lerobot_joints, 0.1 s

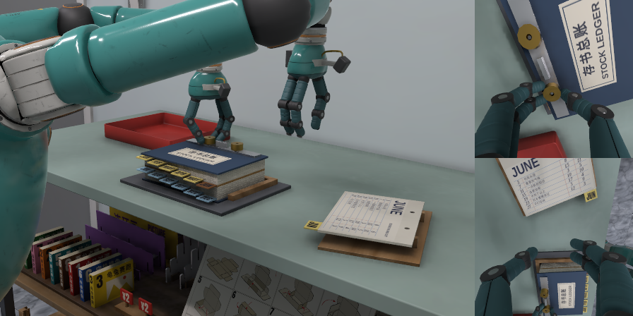R joints 121 87 -88 93 -73 93 29, 511 -366 169, 0 0 -100, -100 -2 0, 50, tips 0 -34 146, 12 33 147, -12 33 147. L joints 122 20 -82 59 -79 89 -137, 545 -84 91, 0 1 -100, -93 35 1, 20, tips 0 18 146, 12 -21 147, -12 -17 147. Torso joints 414. Base. Camera -365 -964 406, 72 63 -28, 66 -75 1
{"right_j1.pos": 120.6, "right_j2.pos": 87.5, "right_j3.pos": -87.9, "right_j4.pos": 92.6, "right_j5.pos": -72.5, "right_j6.pos": 92.7, "right_j7.pos": 29.5, "right_grip.pos": 40, "right_thumb_x.pos": 0.0, "right_thumb_y.pos": -33.9, "right_thumb_z.pos": 145.5, "right_index_x.pos": 11.5, "right_index_y.pos": 33.1, "right_index_z.pos": 146.6, "right_middle_x.pos": -11.5, "right_middle_y.pos": 33.1, "right_middle_z.pos": 146.6, "left_j1.pos": 121.5, "left_j2.pos": 19.8, "left_j3.pos": -81.7, "left_j4.pos": 58.5, "left_j5.pos": -79.1, "left_j6.pos": 89.0, "left_j7.pos": -136.5, "left_grip.pos": 16, "left_thumb_x.pos": 0.0, "left_thumb_y.pos": 17.6, "left_thumb_z.pos": 145.7, "left_index_x.pos": 11.5, "left_index_y.pos": -21.5, "left_index_z.pos": 146.8, "left_middle_x.pos": -11.5, "left_middle_y.pos": -17.0, "left_middle_z.pos": 146.6, "t1.pos": 414.5, "forward.pos": 0.0, "left.pos": 0.0, "turn_left.pos": 0.0}

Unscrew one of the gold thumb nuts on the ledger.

{"right_j1.pos": 120.6, "right_j2.pos": 87.5, "right_j3.pos": -87.9, "right_j4.pos": 92.6, "right_j5.pos": -72.5, "right_j6.pos": 92.7, "right_j7.pos": 29.5, "right_grip.pos": 40, "right_thumb_x.pos": 0.0, "right_thumb_y.pos": -33.9, "right_thumb_z.pos": 145.6, "right_index_x.pos": 11.5, "right_index_y.pos": 32.6, "right_index_z.pos": 146.9, "right_middle_x.pos": -11.5, "right_middle_y.pos": 32.6, "right_middle_z.pos": 146.9, "left_j1.pos": 121.5, "left_j2.pos": 19.8, "left_j3.pos": -81.7, "left_j4.pos": 58.5, "left_j5.pos": -79.1, "left_j6.pos": 89.0, "left_j7.pos": -136.5, "left_grip.pos": 3, "left_thumb_x.pos": 0.0, "left_thumb_y.pos": 4.6, "left_thumb_z.pos": 140.7, "left_index_x.pos": 11.5, "left_index_y.pos": -9.5, "left_index_z.pos": 143.8, "left_middle_x.pos": -11.5, "left_middle_y.pos": -8.0, "left_middle_z.pos": 143.6, "t1.pos": 414.5, "forward.pos": 0.0, "left.pos": -0.1, "turn_left.pos": 0.0}
